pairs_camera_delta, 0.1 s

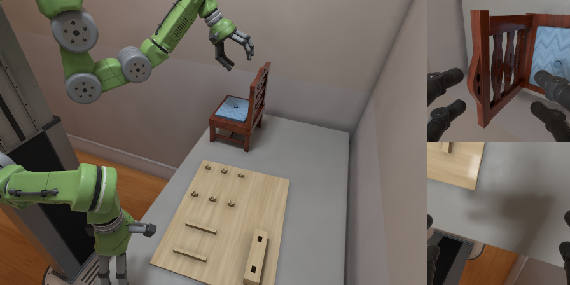R -207 271 620, 1 76 65, -3 65 -76, 126, tips 18 -74 147, 18 74 147, -18 74 147, -18 -74 147. L 92 -295 938, 57 72 40, -75 24 62, 70, tips 19 43 146, 18 -43 147, -18 -43 146, -18 43 146. Base. Camera 735, 0 -77 -64

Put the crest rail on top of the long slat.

done
